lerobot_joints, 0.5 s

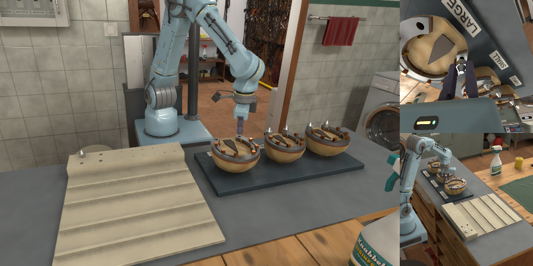R joints -16 19 11 111 -21 60 -44, 456 190 132, -1 0 -100, -85 52 0, 17. Torso joints 437. Base. Camera 1159 -196 486, -85 30 -44, 31 95 3
{"j1.pos": -16.4, "j2.pos": 19.0, "j3.pos": 11.4, "j4.pos": 110.8, "j5.pos": -20.7, "j6.pos": 59.6, "j7.pos": -44.2, "grip.pos": 23, "t1.pos": 436.9, "forward.pos": 0.0, "left.pos": 0.0, "turn_left.pos": 0.0}

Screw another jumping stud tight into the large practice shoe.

{"j1.pos": -15.6, "j2.pos": 19.9, "j3.pos": 11.7, "j4.pos": 111.4, "j5.pos": -19.3, "j6.pos": 58.1, "j7.pos": -44.9, "grip.pos": 0, "t1.pos": 436.9, "forward.pos": 0.0, "left.pos": -0.2, "turn_left.pos": 0.0}
